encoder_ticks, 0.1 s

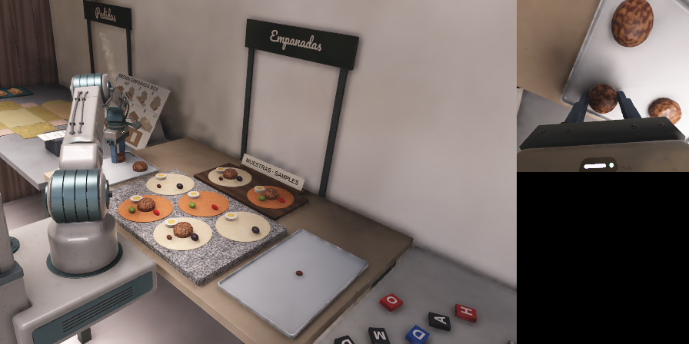R joints -57 63 -9 53 8 65 106, 467 551 838, 0 -1 -100, -83 -55 0, 54. Torso joints 491. Base. Camera -276 -778 1489, 70 58 -42, 67 -74 9
1396,2765,1949,2654,2144,2782,3256,54,491,0,0,2048

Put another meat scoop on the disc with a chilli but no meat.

1396,2763,1949,2653,2143,2785,3256,52,491,0,0,2048
